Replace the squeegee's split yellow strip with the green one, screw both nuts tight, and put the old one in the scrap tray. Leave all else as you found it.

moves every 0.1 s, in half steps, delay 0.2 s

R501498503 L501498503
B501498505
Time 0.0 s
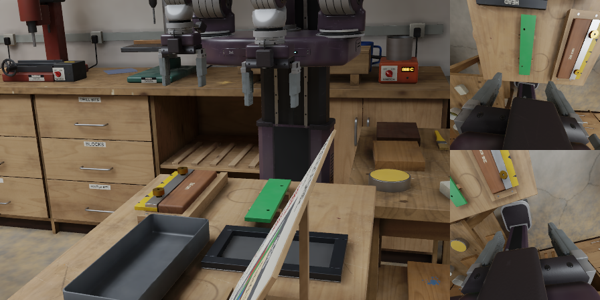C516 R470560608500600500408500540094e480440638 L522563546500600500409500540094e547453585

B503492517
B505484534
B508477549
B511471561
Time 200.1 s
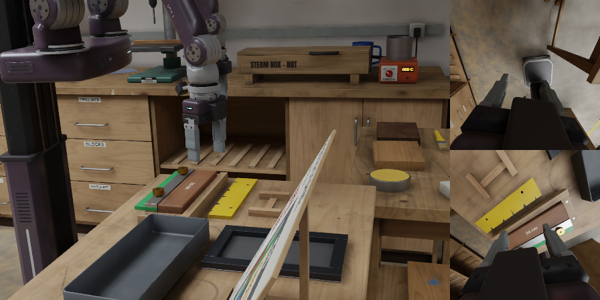C516 R488591548499600500428500430073e453475567 L491584670500600500459500409068e464463678

R556556566499600497500
R551550562499594497503
R543540550499576497500
R531528538499556497500
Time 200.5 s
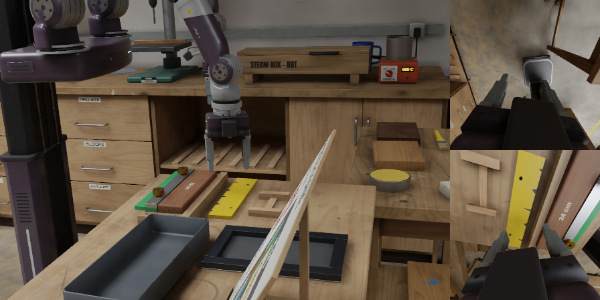C516 R499604561499600500400499495074e462487575 L491584670500600500459500409068e464463678

R515512520499530497500
R503502508501510498500
hold
hold
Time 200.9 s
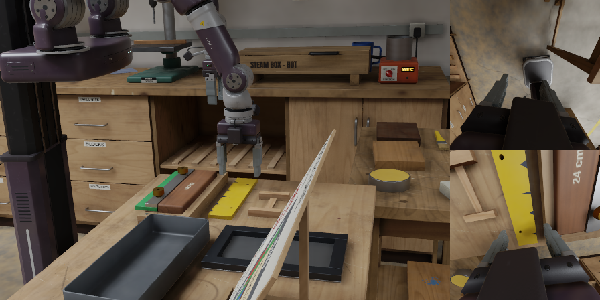C516 R505609568499600499404499529076e466495580 L491584670500600500459500409068e464463678

hold
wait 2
R500516500500500500488
R501532498
R501536498
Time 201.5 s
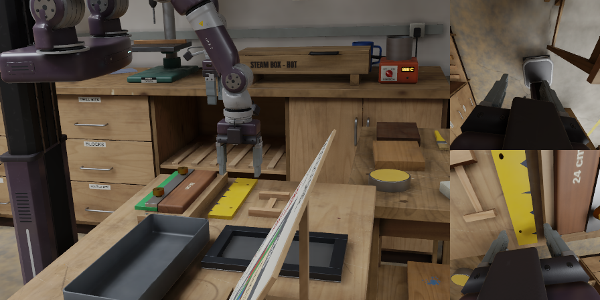C516 R505609568500600500404500529076e466495580 L491584670500600500459500409068e464463678

R500528500499498497500
R499520502
R497514501
hold
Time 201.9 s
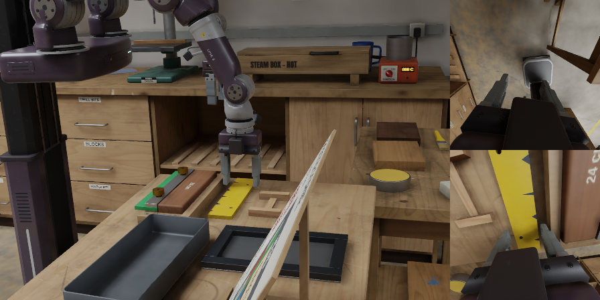C516 R505616568500600500404500528064e467501579 L491584670500600500459500409068e464463678

hold
R499498502
R499498502500500500480
hold
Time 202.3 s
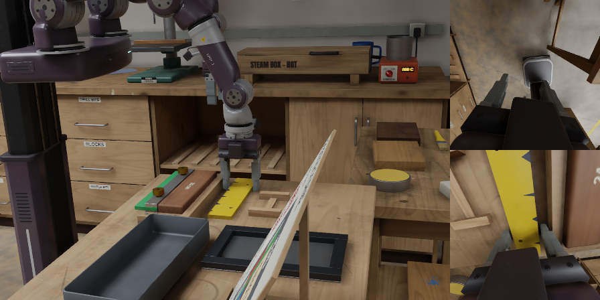C516 R505618568500600500404500528064e467503579 L491584670500600500459500409068e464463678

hold
hold
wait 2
R497476501
R497452501
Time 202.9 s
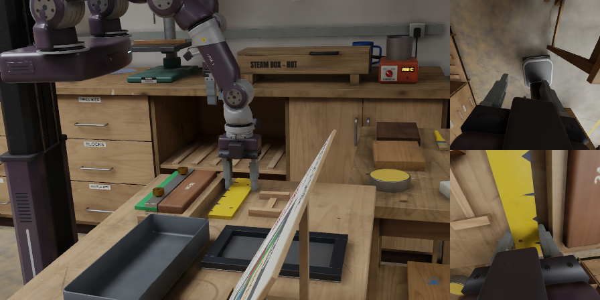C516 R505618568500600500404500528053e467503579 L491584670500600500459500409068e464463678

R497434497
R492432492
R485440474
R475452452500502500500
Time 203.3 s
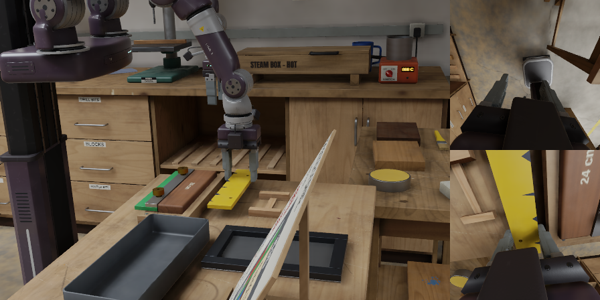C516 R505610567501600500404501528053e466496579 L491584670500600500459500409068e464463678

R464472429
R454488412499502502500
R450498406
R451500404499502502500
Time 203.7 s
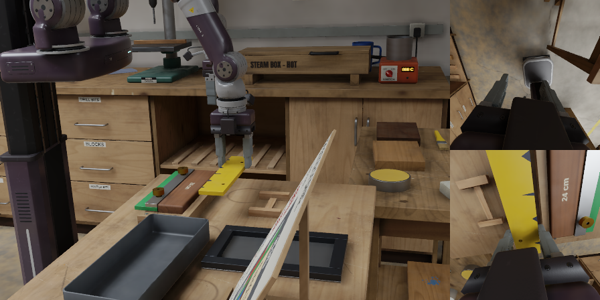C516 R501601558501600500404501529053e462487574 L491584670500600500459500409068e464463678

R452500402
R452500402
R450500406497502501500
R450500406
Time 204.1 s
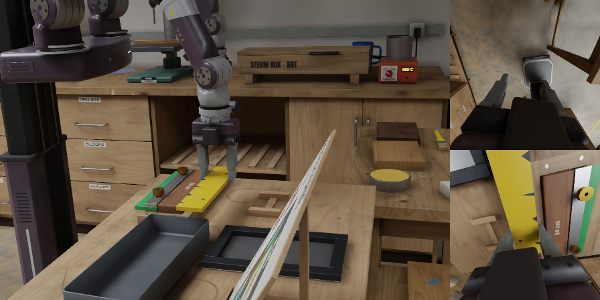C516 R491601537500600501405500530053e456488561 L491584670500600500459500409068e464463678

R451500404498502499500
R451502404498502499500
R451502404
R451500404497502501500
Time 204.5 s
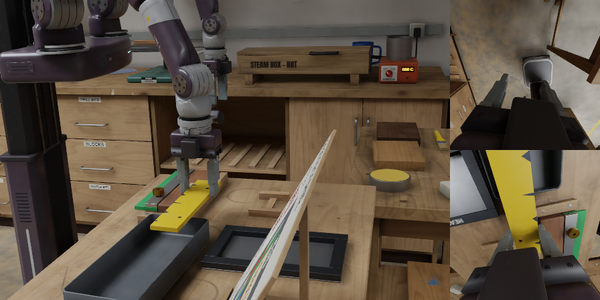C516 R481602517500600501405500531053e448492549 L491584670500600500459500409068e464463678

R454500407
R459500416
R468500440
R479498464
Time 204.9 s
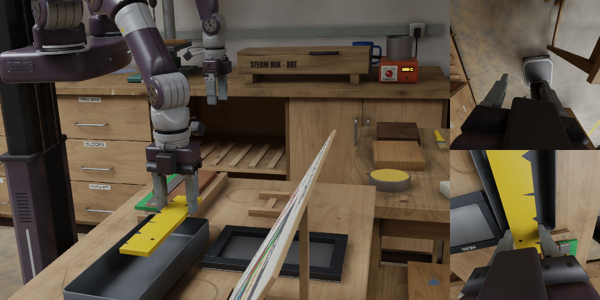C516 R471602497500600501405500532053e440499539 L491584669500600500459500409068e464463678

R489496484
hold
hold
hold
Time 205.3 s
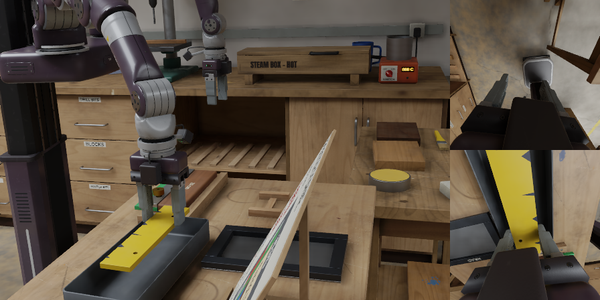C516 R467603487500600501405500532053e437505535 L491584669500600500459500409068e464463678

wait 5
R499496502
hold
hold
R498496504
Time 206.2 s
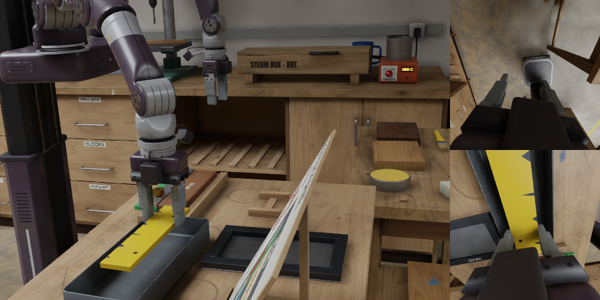C516 R467603487500600500405500532053e437505535 L491584670500600500459500409068e464463678

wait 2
R496514498498502499500
R496534494
R495548496
R498548499
R499540502
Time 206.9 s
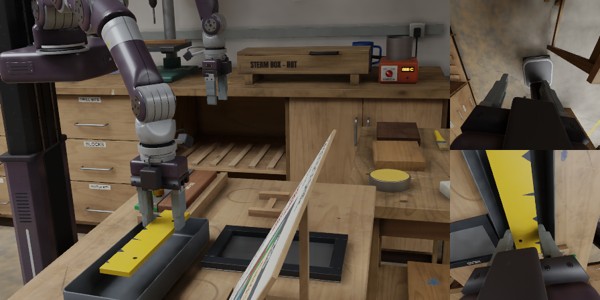C516 R467606487500600500406500533053e437509535 L491584670500600500459500409068e464463678

R499528502
R497518501
R497512501
hold
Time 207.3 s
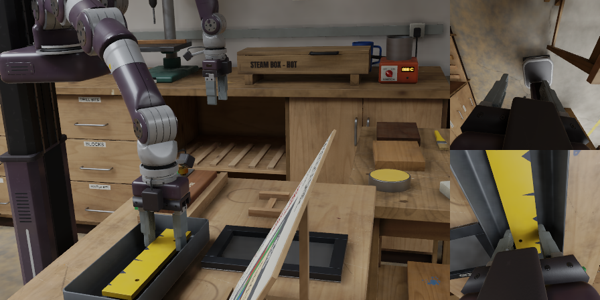C516 R467615486500600500406500533053e436519535 L491584669500600500459500409068e464463678

hold
R498500504500500500512
hold
hold
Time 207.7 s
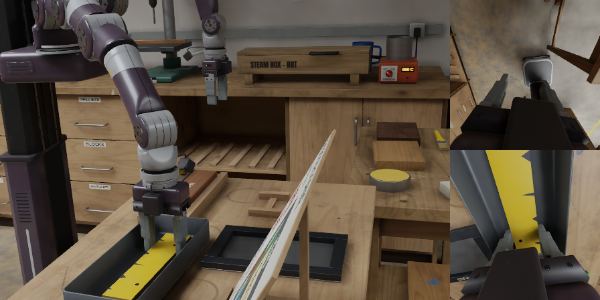C516 R467617486500600500406500533053e436521535 L491584670500600500459500409068e464463678

hold
hold
hold
R498474504
R498452504
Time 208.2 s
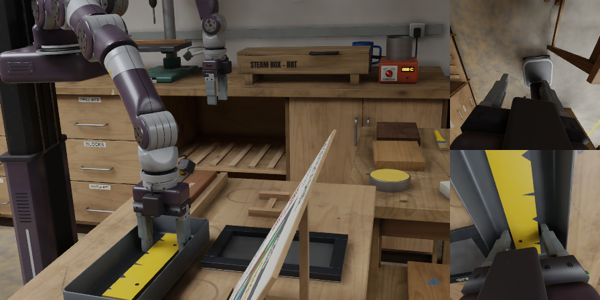C516 R467617486500600500406500533065e436521535 L491584670500600500459500409068e464463678

R499436502
R496432505
R492430512
R486432522502500501503
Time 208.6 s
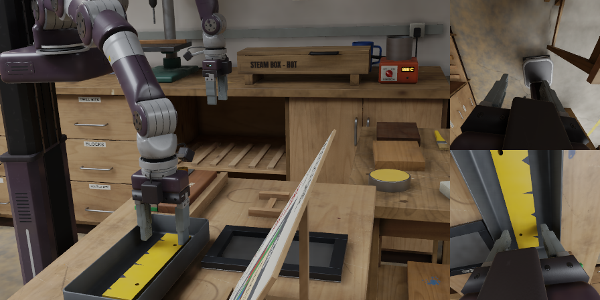C516 R467610486500600499406500533065e437512535 L491584669500600500459500409068e464463678

R473438547
R459440567
R451440581
R450442583
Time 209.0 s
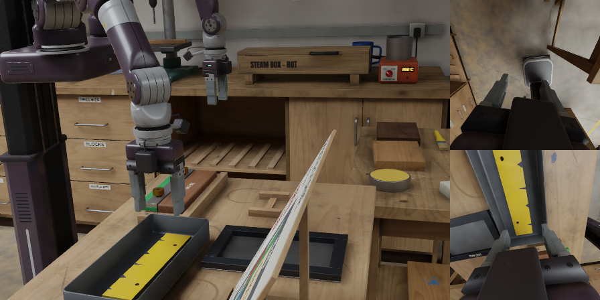C516 R464597491500600499406500533068e436495537 L491584669500600500459500409068e464463678

R451446581
R453450577502500501500
R462460560
R474472543
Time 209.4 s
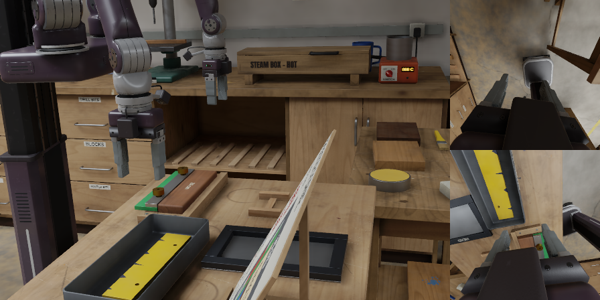C516 R454585507500600499406501533068e431474545 L491584670500600500459500409068e464463678

R486486522
R493494510
hold
hold
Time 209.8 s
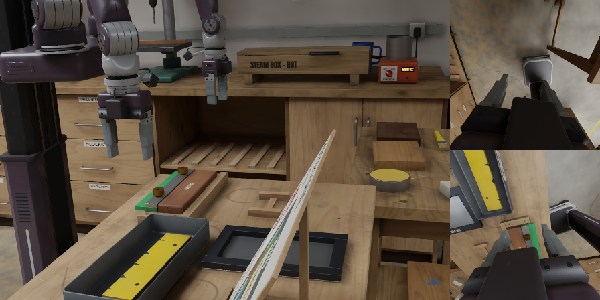C516 R448579516500600499406501533068e427465550 L491584670500600500459500409068e464463678

hold
hold
hold
hold
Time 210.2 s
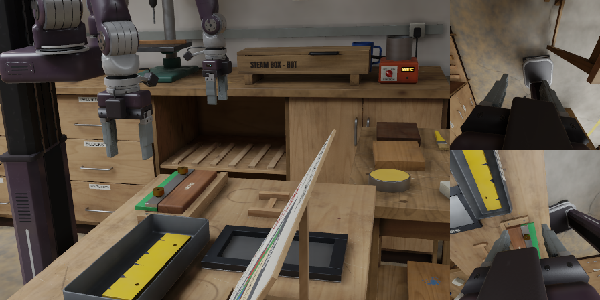C516 R448579516500600500406500533068e427465550 L491584669500600500459500409068e464463678

hold
hold
hold
hold
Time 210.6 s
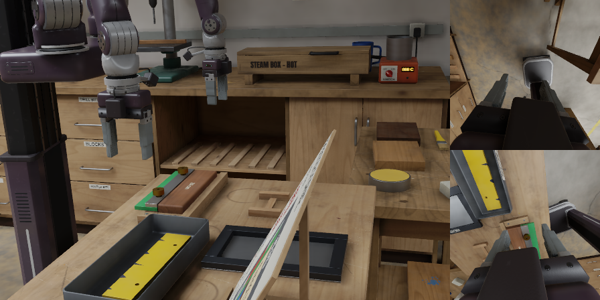C516 R448579516500600500406500533068e427465550 L491584670500600500459500409068e464463678

hold
hold
hold
hold
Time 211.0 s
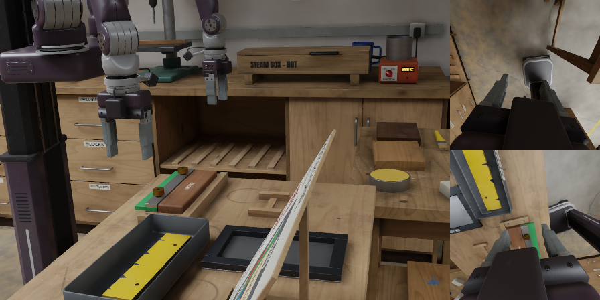C516 R448579516500600500406500533068e427465550 L491584670500600500459500409068e464463678

done
